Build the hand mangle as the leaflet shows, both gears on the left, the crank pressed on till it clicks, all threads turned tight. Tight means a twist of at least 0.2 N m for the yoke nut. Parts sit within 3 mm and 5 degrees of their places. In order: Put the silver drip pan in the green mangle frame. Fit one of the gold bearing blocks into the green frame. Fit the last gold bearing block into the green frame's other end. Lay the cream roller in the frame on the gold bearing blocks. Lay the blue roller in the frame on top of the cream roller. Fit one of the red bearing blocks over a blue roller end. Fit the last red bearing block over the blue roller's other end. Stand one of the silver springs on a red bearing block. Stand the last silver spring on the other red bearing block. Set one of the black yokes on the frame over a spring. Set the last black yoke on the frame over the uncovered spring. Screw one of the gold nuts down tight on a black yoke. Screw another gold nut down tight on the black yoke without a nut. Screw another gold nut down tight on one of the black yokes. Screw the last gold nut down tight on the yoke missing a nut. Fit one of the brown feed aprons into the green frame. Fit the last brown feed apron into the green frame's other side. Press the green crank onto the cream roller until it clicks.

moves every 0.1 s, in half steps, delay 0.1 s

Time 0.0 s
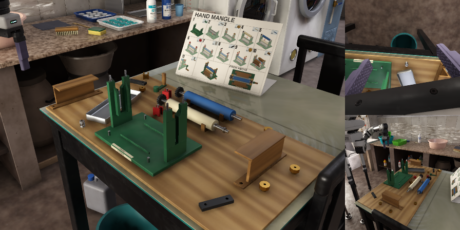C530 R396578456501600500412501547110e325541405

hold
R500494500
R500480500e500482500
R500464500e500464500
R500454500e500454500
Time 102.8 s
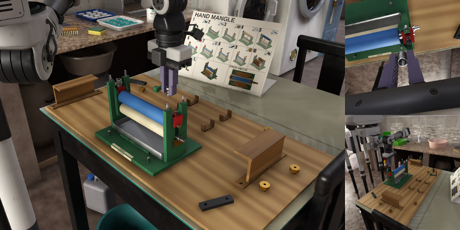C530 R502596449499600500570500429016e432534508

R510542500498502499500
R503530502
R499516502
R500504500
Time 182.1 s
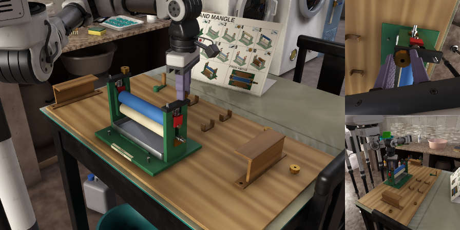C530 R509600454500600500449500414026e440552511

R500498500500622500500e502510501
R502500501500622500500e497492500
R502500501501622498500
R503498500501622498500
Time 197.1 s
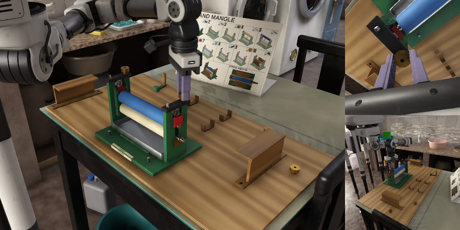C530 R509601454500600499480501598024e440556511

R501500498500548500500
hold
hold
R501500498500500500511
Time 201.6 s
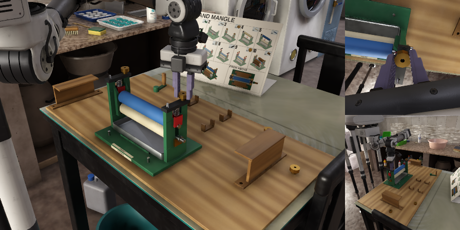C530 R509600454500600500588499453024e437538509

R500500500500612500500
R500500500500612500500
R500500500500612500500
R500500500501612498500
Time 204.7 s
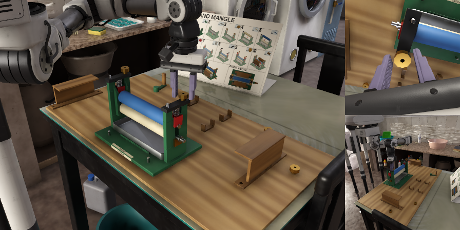C530 R509601454500600499405500532036e440554511

R504466498500500500508
R520462493
R545468486500498500500
R577484477500488500500
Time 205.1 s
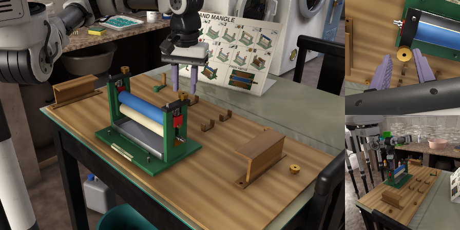C530 R511595453500600499405500532036e442551510

R601502470500474500500
R613520469500458500500
R613530469501446498500
R610542472501438498500
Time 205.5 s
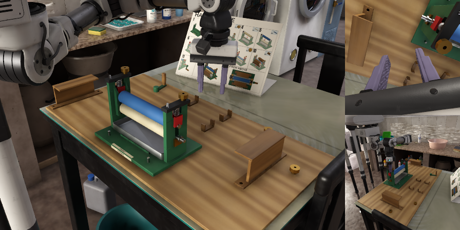C530 R530595447499600499401499514044e460548503

R606550474501432498500
R604560477502430497500
R601566478502430497500
R595572478500434497500
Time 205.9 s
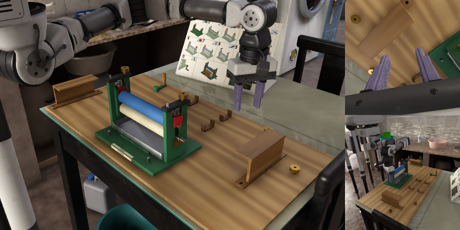C530 R552605442499600500405499467044e478550492

R591578480500442497500
R586584481500456497500
R583586482501470496500
R572582483
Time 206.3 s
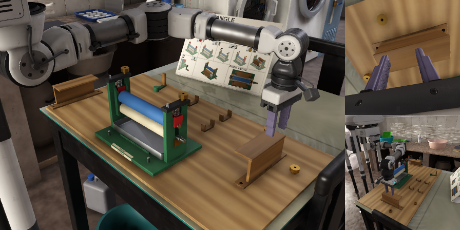C530 R572621437499600499427499432044e492558479

R559574487501496498500
R542558491
R526540495
R512520497
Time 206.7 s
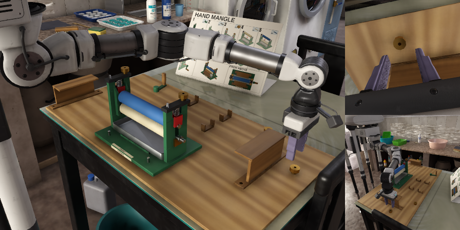C530 R584636434499600500431499427044e500566466

hold
hold
hold
R499510502
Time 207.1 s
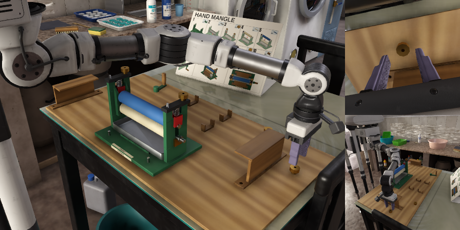C530 R585639433500600500431500427044e501568464

R500524500
R498538499
R498544499
R498536499
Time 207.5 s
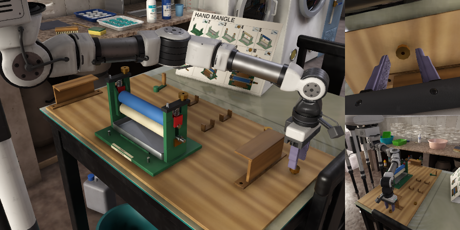C530 R585643433500600500431500427044e501570464

R500522500
R500510500
hold
hold
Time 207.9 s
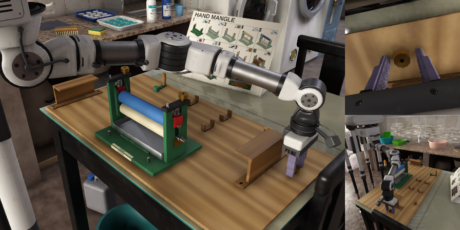C530 R585649433500600500431500427044e501573463

R500500500500498500460
R500500500500500500460
R500500500500500500460
hold
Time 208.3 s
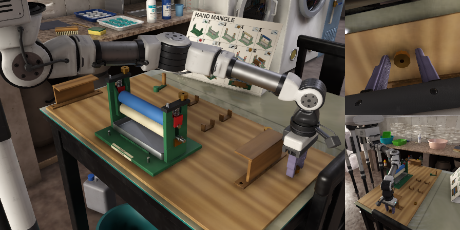C530 R585649433500600500431500427036e501573463

R500500500500500500471
hold
hold
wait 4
R499480502500496500500
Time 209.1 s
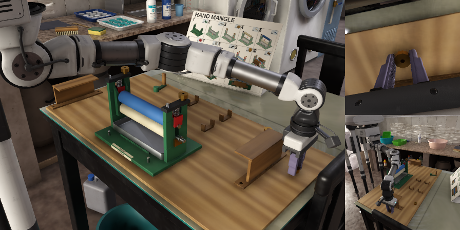C530 R585649433500600500431500427024e501573463

R496456499500488500500
R480426497500468500500
R462406494498448499500
R439400495498430499500e464452563
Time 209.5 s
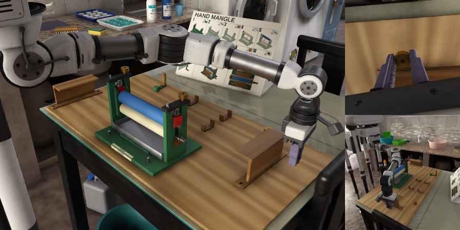C530 R582638433500600500444500417024e500568466

R421406496499418502500e458454564
R411414499498410503500e451450563
R406422503496406502500
R401430506497402500500
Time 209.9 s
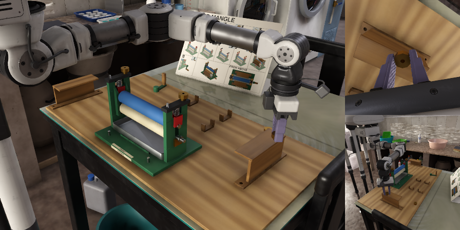C530 R566618432501600500501500400024e491557480

R398434510499402502500
R398442514498402503500
R395448517498400503500
R391452519498400503500
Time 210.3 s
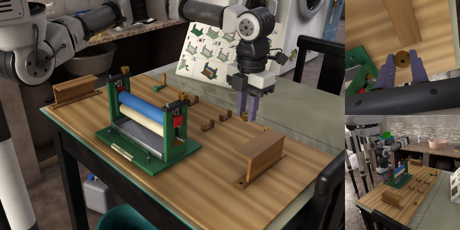C530 R546604435501600500566499425024e478547492

R389454520498402503500
R385458522498406503500e404456539
R382464522499410502500e398458534
R381470524499416502500e390460528
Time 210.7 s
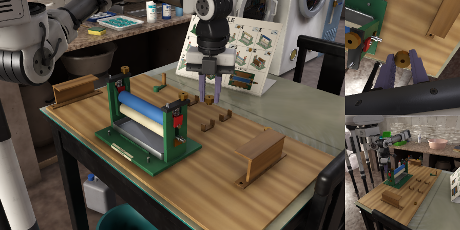C530 R522595439501600499599499485024e459537501

R385478522498426503500e387464521
R409496515498448503500e412480515
R440512511499468502500e441494509
R472524504499484502500e472504507
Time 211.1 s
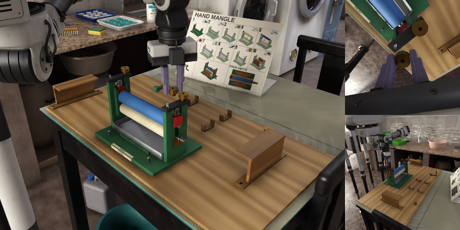C530 R501592443501600499595499531024e437530506

R490526503e495510504
R498516499
R500506500
hold
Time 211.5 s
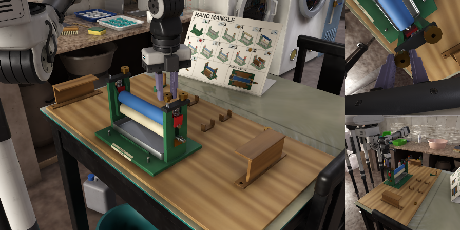C530 R499596444500600499594500535024e434531507

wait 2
R502502501502502501500
R502506501
R500510500
R500510500501500498500
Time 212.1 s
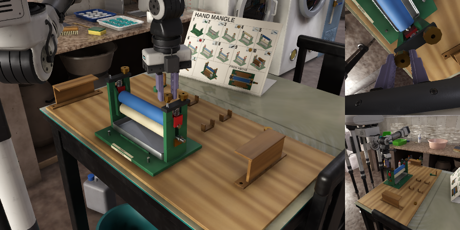C530 R499597444500600500594500534024e434531507

R500508500
R500508500
R500510500
R500508500
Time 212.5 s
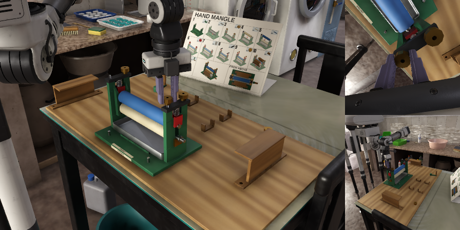C530 R499599444501600500594499534024e435532507

R500506500
hold
hold
R500504500500534500500
R500504500500570500500
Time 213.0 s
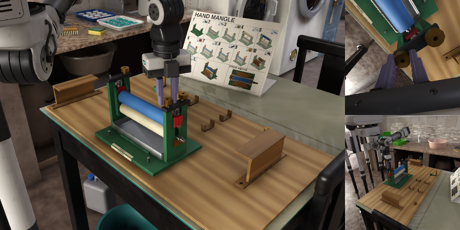C530 R499599444500600500594500534024e435532507

R500504500500598500500
R500504500500612500500e512550511
R500504500500620500500
R500504500500624500500
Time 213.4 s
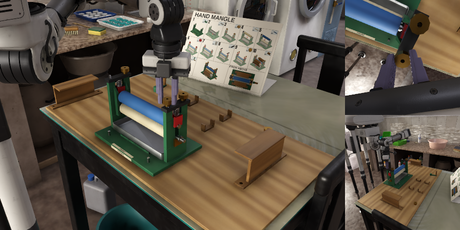C530 R499600444500600500596500472024e436539509

R500504500500624500500
R498504499500624500500
R498502499500624500500e512544504
R498502499500624500500
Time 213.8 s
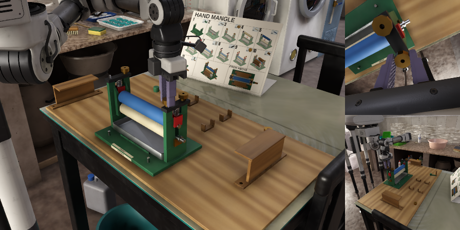C530 R499600444500600500539500408024e438547511

R500502500500624500500
R499502502503624500500
R499502502503624500500e500500500
R499502502502622501500
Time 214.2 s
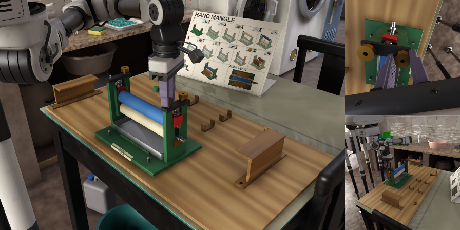C530 R499600444501600500452500412024e440555511

R499502502502622501500e502508501
R499502502502622501500e497490500
R500502503502624501500
R500502503503624500500e499502502
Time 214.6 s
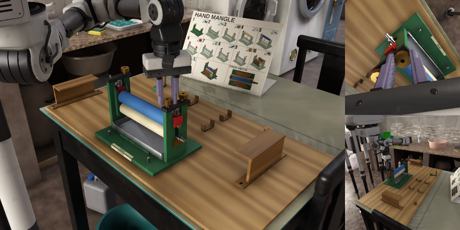C530 R499600444500600500402500482024e440555511

R500500503503622500500e497490500
R500500503503622500500
R500500503501622498500e498500499
R502500501502622501500e500488500
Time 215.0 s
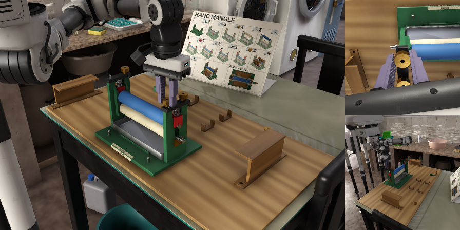C530 R499600444500600500425500566024e440555511

R502500501503622500500
R503500502501620498500
R502500501500606500500
R503500500501584498500
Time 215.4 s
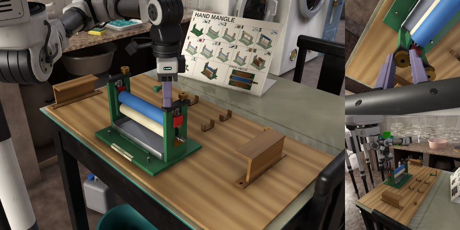C530 R498600444500600500504500600024e440557511

R503500500501550498500
hold
hold
hold
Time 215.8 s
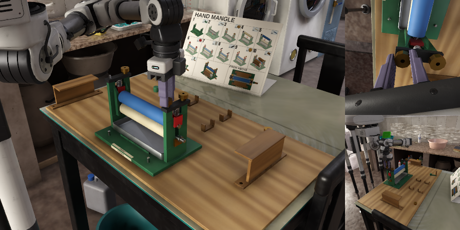C530 R498600444500600500543500590024e441560511

R500500500500500500500
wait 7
R500500500500500500511
hold
hold
hold
hold
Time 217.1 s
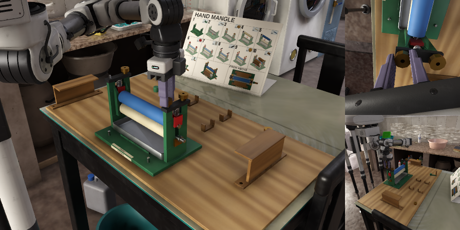C530 R499600444500600500543500590027e441560511

hold
R500500500500492500500e498488499
R500500500500464500500e490450497
R502500501500430500500
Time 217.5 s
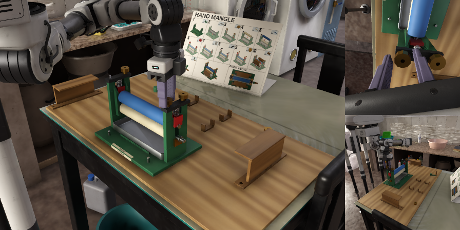C530 R499600444500600500541500591035e441559511

R502500501500402500500
R500500500500386500500
R500500500500380500500
R500500500498378499500
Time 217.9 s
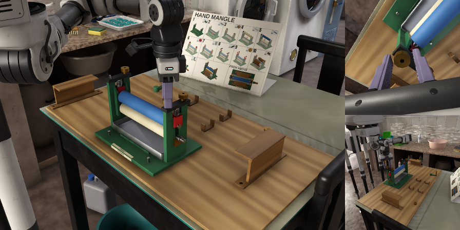C530 R499600444500600500478500597035e439549511

R500500500498378499500
R500498500500378500500e494470495
R500498500500378500500
R500500500500378500500
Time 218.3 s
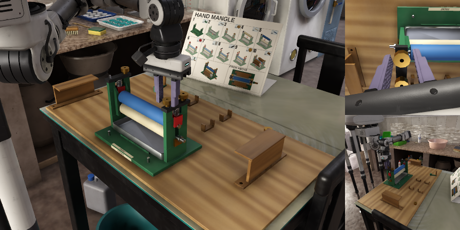C530 R499600444500600500410500544035e437541510

R500500500500378500500
R500500500498378499500e490468490
R500500500498378499500e492486497
R499500502500378500500e499504502
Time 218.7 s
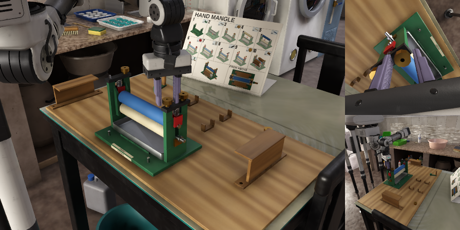C530 R499600444500600500409500458035e435533507

R500500500500378500500e502504501
R500500500500378500500e500510503
R500500500500378500500e498494499
R500500500500378500500e500500500
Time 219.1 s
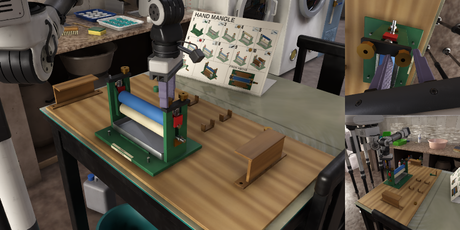C530 R499600444500600500476500403035e435534508

R500498500501378498500e498494499
R500500500500378500500e502512504
R500500500500378500500e500498500
R501500498500378500500e503500500
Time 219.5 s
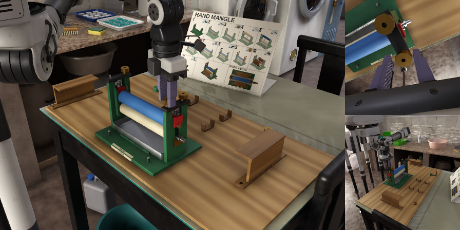C530 R499599444500600500561500421035e435534508

R500500500500378500500e500494497
R500500500500382500500
R499500502500396500500e494466488
R500500500500418500500
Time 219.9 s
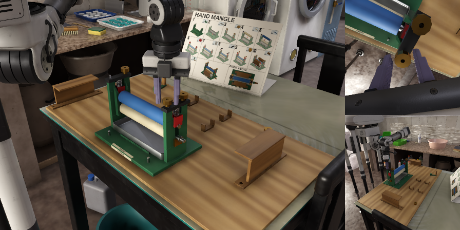C530 R499600444500600500600500496035e435531507

R500500500500454500500
R500500500500484500465
hold
hold
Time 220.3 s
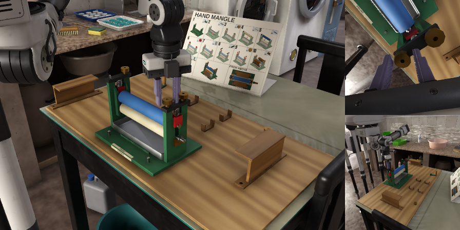C530 R499600444500600500594500535035e434527505

hold
R500500500500508500500
R500500500500536500500
R500500500500570500500
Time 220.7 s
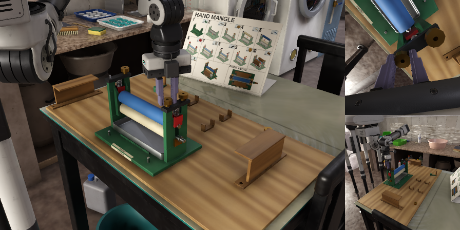C530 R499600444500600500595500533024e434527505

R500500500500598500500e507544515
R500500500500614500500
R500500500500620500500
R498500499500622500500
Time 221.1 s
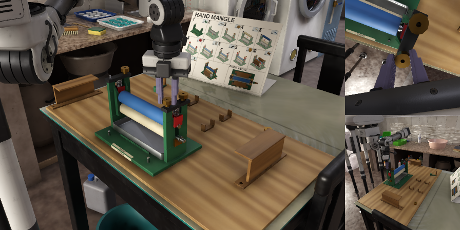C530 R499600444500600500595500469024e435535508

R498500499500622500500e510546510
R498498499500622500500
R498498499500622500500
R497498500500622500500
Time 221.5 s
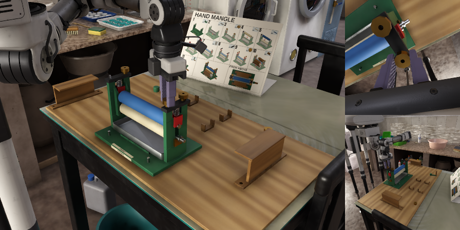C530 R499600444500600500536500407024e437544510

R497498500500622500500e509542504
R497498500500622500500
R499498502500622500500
R499498502502622501500e504508501
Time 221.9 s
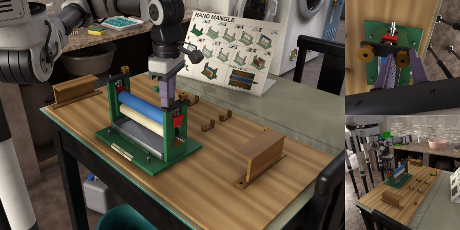C530 R499600444500600500450500414024e440553511

R499498502503622500500e500496500
R499498502501622498500
R499498504500622500500e496492499
R500498503502622501500e496486502
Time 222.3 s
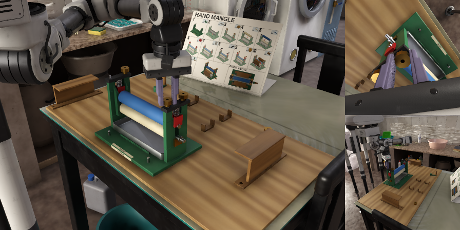C530 R499600443500600500401500485024e440556511

R500498503503622500500
R502498504501622498500e498496499
R502498504501622498500e496488499
R503498502501622498500
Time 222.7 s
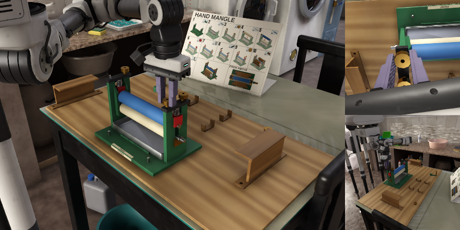C530 R499600444500600499426500568024e440555511

R503498502501622498500e497494500
R503498502501618498500e498490499
R503498502501604498500
R504498501501582498500
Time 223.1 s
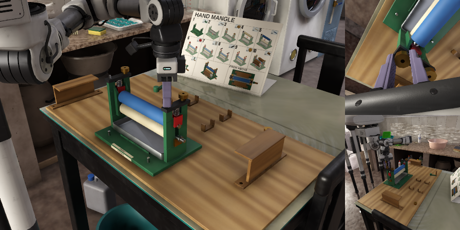C530 R498600444500600500506500600024e440554511

R503498500501546498500
hold
hold
R503498500501500498511
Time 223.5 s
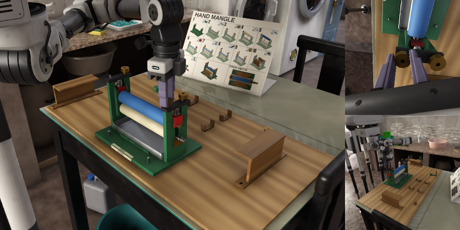C530 R498600444500600500543500590024e440557511

hold
hold
hold
hold
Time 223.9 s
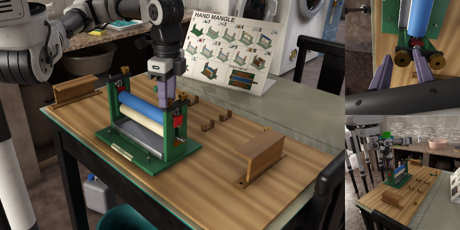C530 R499600444500600500543500590035e441557511

R500500500500478500500
R500500500500446500500
R500500500500416500500
R500500500498394499500
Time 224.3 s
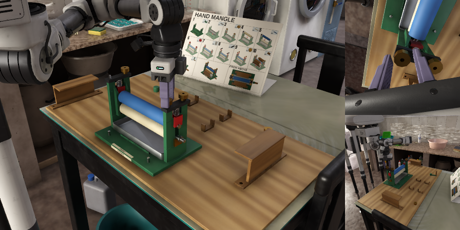C530 R499600444500600500518500598035e440555511

R499500502498382499500
R499502502500378500500
R500500500500378500500
R500500500498378499500
